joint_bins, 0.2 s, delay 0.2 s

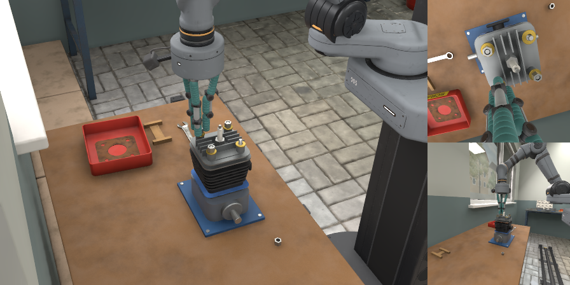R joints 29 -40 23 104 -17 62 148, 542 -12 197, 0 0 -100, -44 90 0, 12. Torso joints 777. Base. Camera 863 844 852, -30 -74 -61, -92 38 0

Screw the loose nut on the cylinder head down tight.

128 128 128 128 128 128 128 53 128 128 128 128
